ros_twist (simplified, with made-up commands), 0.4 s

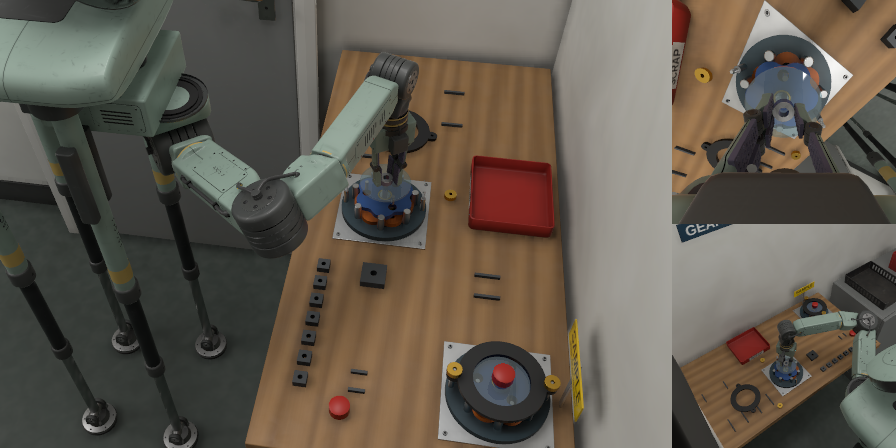R 615 70 107, -1 0 -100, -84 -54 0, 26. Base. Camera 666 -957 1140, -10 65 -76, 99 15 0

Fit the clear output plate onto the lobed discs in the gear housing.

twist: {linear: {x: 0.001, y: -0.002, z: -0.022}, angular: {x: 0.00, y: 0.00, z: 0.00}}
gripper: {position: 0.015}
cmd_vel: {linear: {x: 0.000, y: 0.000}, angular: {z: 0.000}}
